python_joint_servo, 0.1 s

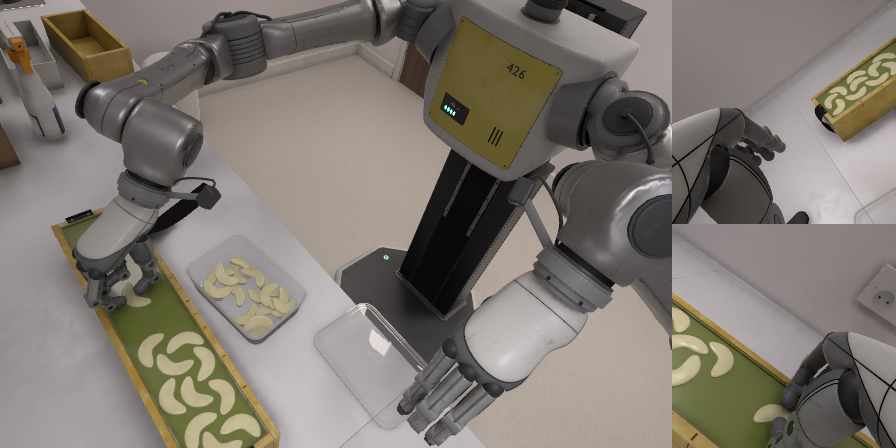R joints 74 33 -50 62 -123 64 -145, 808 -46 77, 2 13 -99, 99 14 4, 3, tips 17 38 123, 18 66 124, 7 48 70, -11 46 62. L joints 47 64 -17 128 62 -102 55, 595 318 208, 0 0 -100, -100 0 0, 104, tips 9 10 133, 25 -112 135, 7 -113 135, -11 -113 131. Torso joints 693. Camera 856 344 632, -51 -45 -74, -76 63 14
right.servo_j([1.290, 0.574, -0.879, 1.085, -2.150, 1.115, -2.534])
right.gripper.move(0.003)
right.move_thumb(0.017, 0.038, 0.123)
right.move_index(0.018, 0.066, 0.124)
right.move_middle(0.007, 0.048, 0.070)
right.move_ring(-0.011, 0.046, 0.062)
left.servo_j([0.816, 1.119, -0.305, 2.242, 1.085, -1.776, 0.956])
left.gripper.move(0.104)
left.move_thumb(0.009, 0.010, 0.133)
left.move_index(0.025, -0.112, 0.135)
left.move_middle(0.007, -0.113, 0.135)
left.move_ring(-0.011, -0.113, 0.131)
torso.move(0.693)

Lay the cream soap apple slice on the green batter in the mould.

right.servo_j([1.282, 0.576, -0.879, 1.089, -2.150, 1.106, -2.532])
right.gripper.move(0.000)
right.move_thumb(0.017, 0.042, 0.121)
right.move_index(0.019, 0.061, 0.122)
